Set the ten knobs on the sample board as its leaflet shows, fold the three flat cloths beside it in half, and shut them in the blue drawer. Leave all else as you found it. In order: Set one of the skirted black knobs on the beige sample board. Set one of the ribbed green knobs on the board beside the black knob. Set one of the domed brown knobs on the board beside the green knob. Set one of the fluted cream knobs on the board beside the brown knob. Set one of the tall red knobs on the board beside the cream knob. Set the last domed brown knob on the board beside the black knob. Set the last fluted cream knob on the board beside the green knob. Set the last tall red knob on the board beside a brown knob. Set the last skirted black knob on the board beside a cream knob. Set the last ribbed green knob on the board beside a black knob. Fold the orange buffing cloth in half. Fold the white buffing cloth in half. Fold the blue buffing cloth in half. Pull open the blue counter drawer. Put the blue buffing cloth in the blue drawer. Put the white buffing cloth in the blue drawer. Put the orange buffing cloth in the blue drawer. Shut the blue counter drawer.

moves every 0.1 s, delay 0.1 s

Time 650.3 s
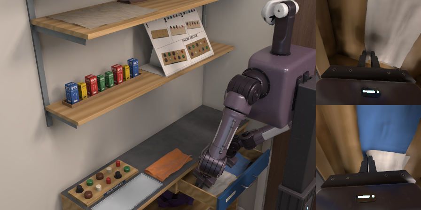C527 R580811667473593523572536440009e674717647 L548813628473593523572536440020e552710541

R497498502501500500514 L498499501500500500507
R498498502 L498498503
R498498502 L498499502
hold
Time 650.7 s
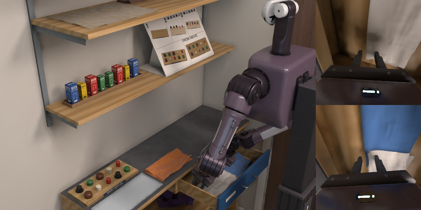C527 R579810668473593524572536440038e673717647 L546812629473593523572535440037e552710542

L500499500
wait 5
R501499500
hold
hold
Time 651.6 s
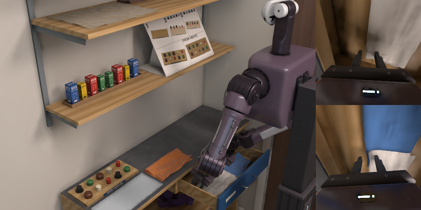C527 R579810668473593523572536440038e673717647 L546812629473593523572536440037e552710542

R501500500
hold
R501499500 L501499500
R501495500 L501495500
R501491500 L501490500
R501483499 L501482499
R501476499499500500500 L501474499
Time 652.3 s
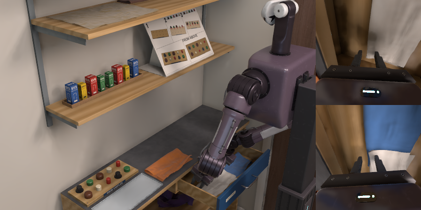C527 R579807669473593523572536440038e675717647 L546809629473593523572536440037e551709540

R501473500 L500471500499500499500
R500473500498500499503 L499472500498500498503
R499473499496499497500e503499504 L499472499497500497500
R499473499496499497500 L500472500497500496500
